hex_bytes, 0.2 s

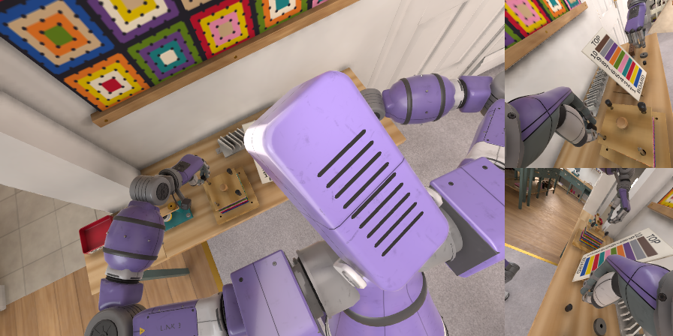R 99 816 341, 0 100 0, -99 0 -16, 0, tips 16 44 124, 24 53 126, 6 50 125, -10 41 60. L -278 752 249, 0 100 0, -38 0 -93, 7, tips 15 -34 124, 24 -57 125, 6 -55 126, -11 -43 57. Base. Camera 926, -15 93 34, 99 16 0

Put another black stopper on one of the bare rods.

800800800800800800FFF8008008008008008008008008008008008007E47F3895800800800FFF800800800800800800800800800800800800800800800
